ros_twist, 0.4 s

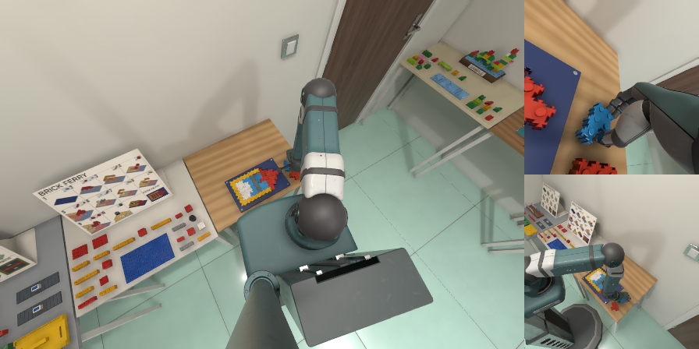R 462 -140 23, 0 -13 -99, 98 -20 3, 41, tips 16 17 125, 23 75 126, 4 72 127. Base. Camera -2 157 994, 40 -11 -91, -27 -96 0

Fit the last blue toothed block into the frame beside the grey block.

twist: {linear: {x: -0.001, y: 0.002, z: 0.010}, angular: {x: 0.00, y: 0.00, z: 0.00}}
gripper: {position: 0.026}
thumb: {thumb_x: -0.002, thumb_y: 0.003, thumb_z: 0.000}
index: {index_x: 0.000, index_y: 0.000, index_z: 0.000}
middle: {middle_x: 0.000, middle_y: 0.000, middle_z: 0.000}
cmd_vel: {linear: {x: 0.000, y: 0.000}, angular: {z: 0.000}}
